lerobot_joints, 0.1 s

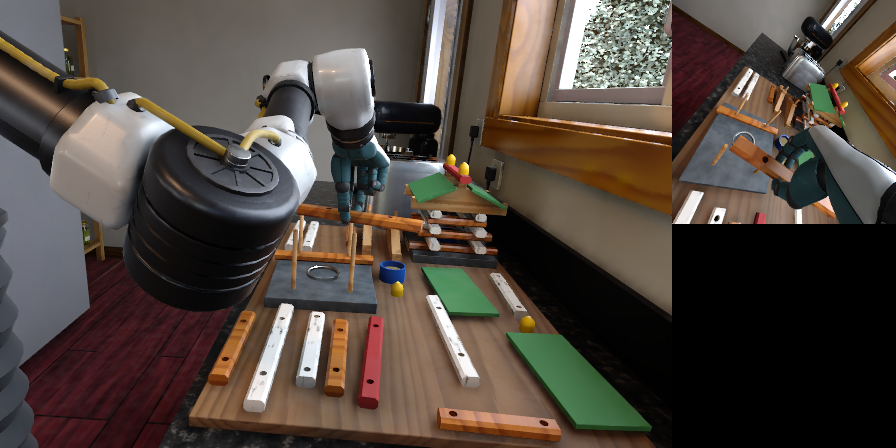R joints 8 61 115 55 -72 17, 466 -420 189, 3 -1 -100, 100 10 3, 19, tips 14 30 124, 23 63 125, 5 63 125, -10 43 56, -22 42 51. Torso joints 460. Base. Camera -171 -662 366, 89 36 -28, 40 -92 6
{"j1.pos": 7.7, "j2.pos": 61.3, "j3.pos": 115.3, "j4.pos": 54.6, "j5.pos": -72.4, "j6.pos": 17.5, "grip.pos": 19, "thumb_x.pos": 14.2, "thumb_y.pos": 29.7, "thumb_z.pos": 124.2, "index_x.pos": 23.5, "index_y.pos": 63.3, "index_z.pos": 125.0, "middle_x.pos": 5.4, "middle_y.pos": 63.1, "middle_z.pos": 125.2, "ring_x.pos": -10.0, "ring_y.pos": 42.8, "ring_z.pos": 56.0, "little_x.pos": -21.9, "little_y.pos": 41.8, "little_z.pos": 51.0, "t1.pos": 460.2, "forward.pos": 0.0, "left.pos": 0.0, "turn_left.pos": 0.0}

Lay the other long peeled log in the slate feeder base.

{"j1.pos": 14.0, "j2.pos": 51.7, "j3.pos": 115.5, "j4.pos": 57.3, "j5.pos": -80.0, "j6.pos": 3.1, "grip.pos": 4, "thumb_x.pos": 16.4, "thumb_y.pos": 52.0, "thumb_z.pos": 116.7, "index_x.pos": 21.8, "index_y.pos": 52.6, "index_z.pos": 121.4, "middle_x.pos": 5.2, "middle_y.pos": 51.8, "middle_z.pos": 120.6, "ring_x.pos": -10.2, "ring_y.pos": 42.2, "ring_z.pos": 56.2, "little_x.pos": -21.4, "little_y.pos": 41.4, "little_z.pos": 51.0, "t1.pos": 460.2, "forward.pos": 0.0, "left.pos": -0.3, "turn_left.pos": 0.0}
